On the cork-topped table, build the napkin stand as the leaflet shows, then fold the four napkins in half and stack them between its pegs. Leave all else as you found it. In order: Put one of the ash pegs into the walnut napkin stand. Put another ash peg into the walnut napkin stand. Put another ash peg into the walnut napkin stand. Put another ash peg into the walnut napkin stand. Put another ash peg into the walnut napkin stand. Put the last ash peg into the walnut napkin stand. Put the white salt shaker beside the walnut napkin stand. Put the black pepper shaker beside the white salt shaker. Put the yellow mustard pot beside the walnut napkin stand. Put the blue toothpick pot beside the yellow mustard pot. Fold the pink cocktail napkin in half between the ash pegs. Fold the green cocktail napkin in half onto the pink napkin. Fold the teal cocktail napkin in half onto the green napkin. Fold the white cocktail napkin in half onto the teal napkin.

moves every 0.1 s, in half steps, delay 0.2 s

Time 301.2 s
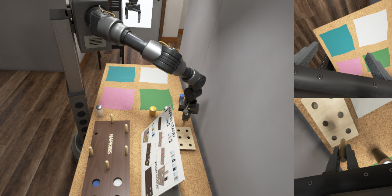C540 R573705448500600500403500523015e530595428 L479624637500600500584500446110e435536675

R486460583
R483442573
R477436565e512466510
R457448551e504468498
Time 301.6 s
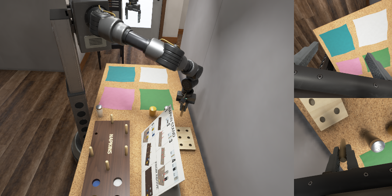C540 R571698464500600500403500523015e533593432 L479624637500600500584500446110e435536675

R436466537
R416482525
R409490519
R403496513
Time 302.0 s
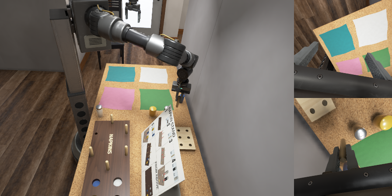C540 R560690473501600500403501523015e532588429 L479624637500600500584500446110e435536675

R402502505
R402508492
R402514480e477508467
R403516473
